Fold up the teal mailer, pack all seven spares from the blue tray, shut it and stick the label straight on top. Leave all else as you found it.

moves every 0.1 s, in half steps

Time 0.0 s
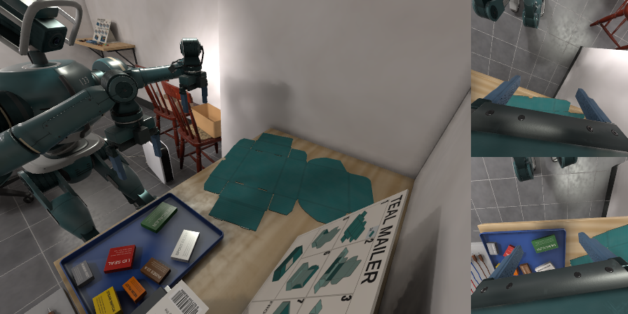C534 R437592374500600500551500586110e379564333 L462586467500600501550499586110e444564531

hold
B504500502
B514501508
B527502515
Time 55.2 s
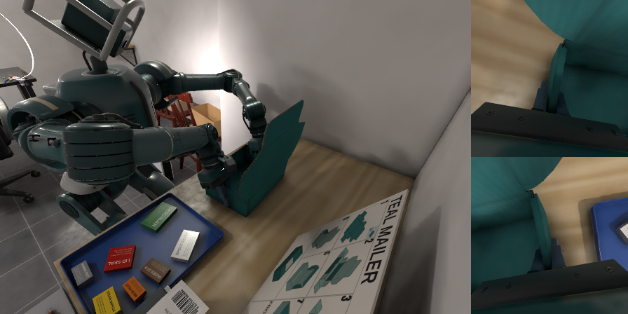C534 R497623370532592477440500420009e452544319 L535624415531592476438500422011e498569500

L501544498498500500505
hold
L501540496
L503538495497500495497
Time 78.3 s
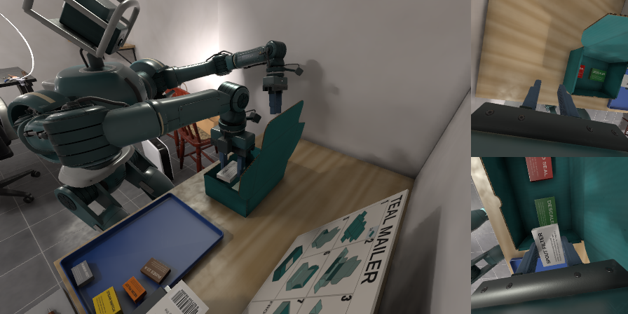C534 R498598377499600500584501445044e444542329 L540584449508594468439479424034e487555517

R534592545500514498500
R514608515
R502588500
R500556498e504520499
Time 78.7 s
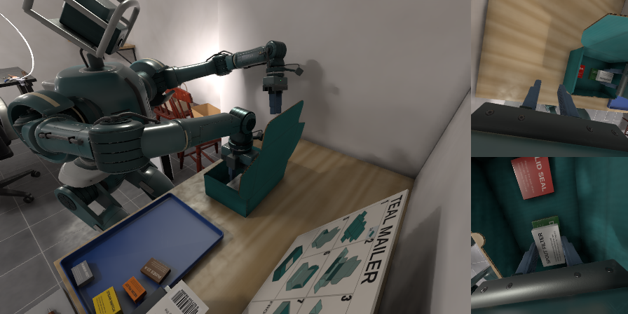C534 R504619385500600500579500438044e450552334 L541584449508594468439479424034e487555517

R500530500
R500518500
R500510498
hold
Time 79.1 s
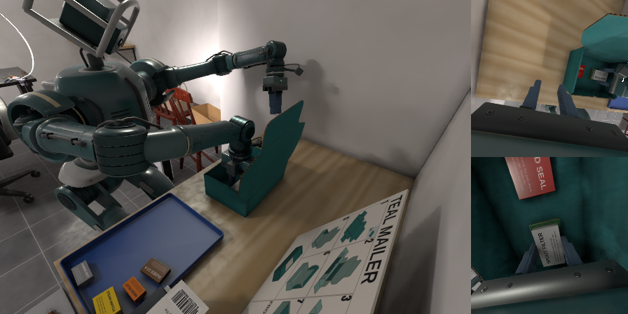C534 R504623385500600500579500438044e451553334 L541584449508594468439479424034e487555517

hold
hold
R500500500500500500514
R500500500500500500509
hold
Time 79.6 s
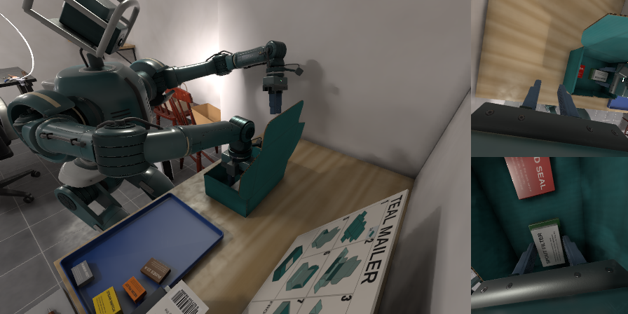C534 R504623385500600500579500438053e451553334 L540584449508594468439479424034e487555517

hold
R500472500500500500522
R500420500
R491386488
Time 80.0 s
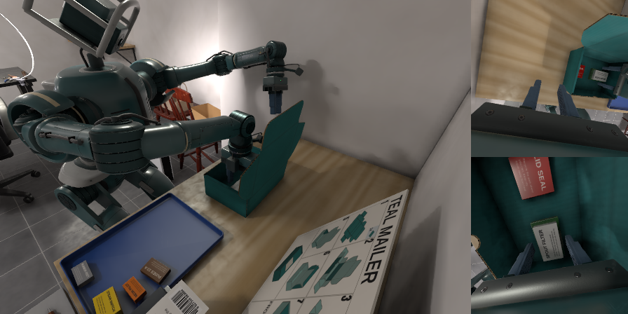C534 R504616385500600500579500438066e450550334 L541584449508594468439479424034e487555517

R474386469500502500500
R453418442500504502500
R434456417500506502500
R423488404500508502500
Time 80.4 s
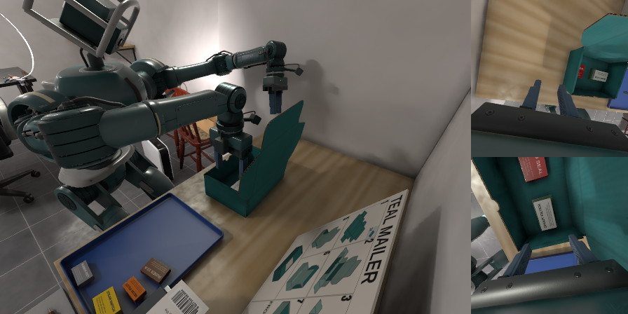C534 R495598374500600500577500436075e439542323 L541584449508594467439478424034e487555517

R420500400500510500500e407500416
R419504399500510500500e400508422
R420502400500508502500e396514431
R422504402500508502500e397520441
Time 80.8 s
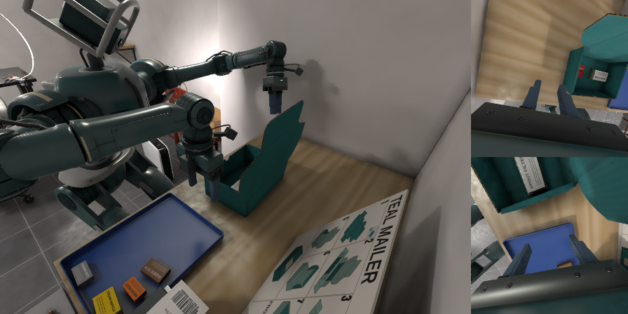C534 R481598356501600500573499432075e419543306 L540584449508594467439478424034e487555517

R423502404499508502500
R423502406499508502500
R425504405499506502500
R425504407500506502500
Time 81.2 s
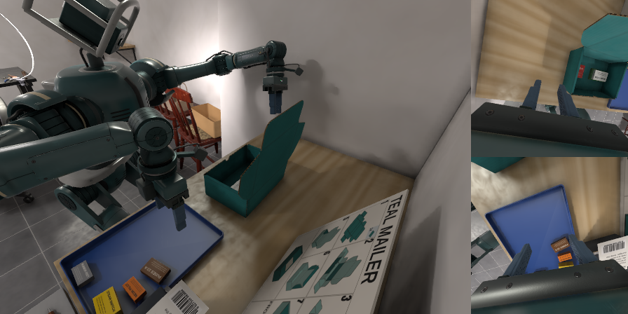C534 R463598333500600500569500428075e396550297 L541584449508594467439478424034e487555517

R428502409500508500500
R429502415500508500500
R432502416498508500500
R434508417499506502500
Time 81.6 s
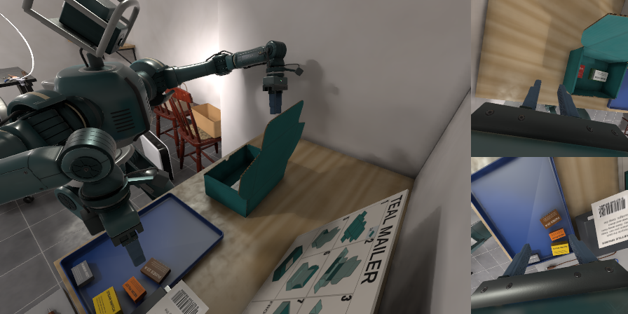C534 R449599317501600501566500424075e376558296 L540584449508594467439478424034e487555517

R439518422499506502500
R452540440
R473566466
R490562486500502500500
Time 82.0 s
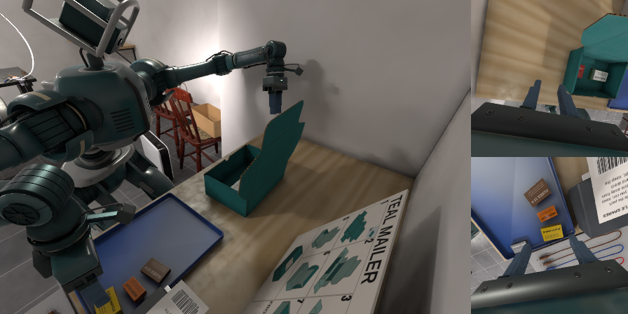C534 R438607302500600500563500422075e364565298 L540584449508594467439479424034e487555517

R497534497
hold
hold
R500500500
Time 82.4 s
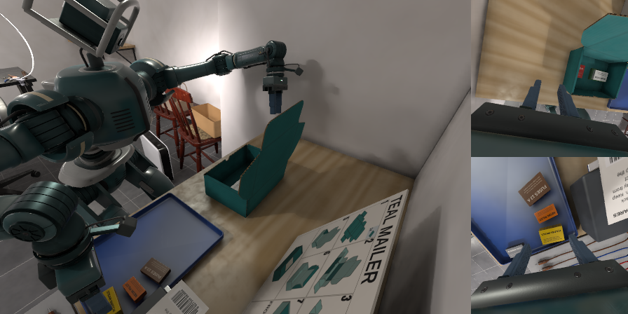C534 R437611302500600500562500422075e362566298 L540584449508594468439479424034e487555517

R501514498500500500504
R503538497
R503554497
R501556498498500500497
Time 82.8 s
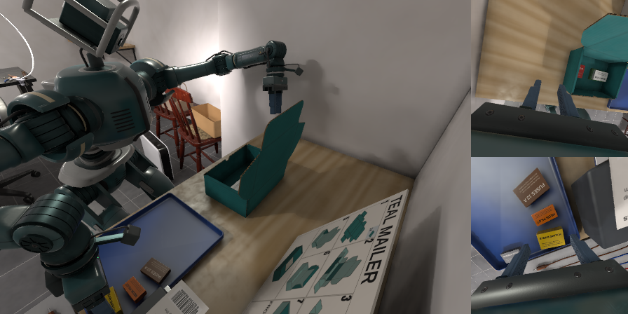C534 R438616302500600501562500422079e363566298 L540584449508594468439479424034e487555517

R501546498
R500536500
R500522500502500500473
R500512500
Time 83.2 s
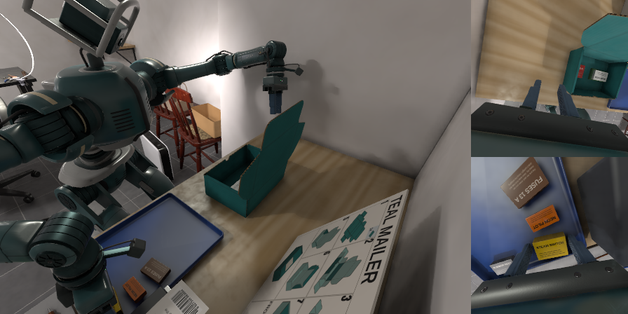C534 R438625301500600500562500422071e363566298 L541584449508594468439479424034e487555517

R502504500
hold
hold
hold
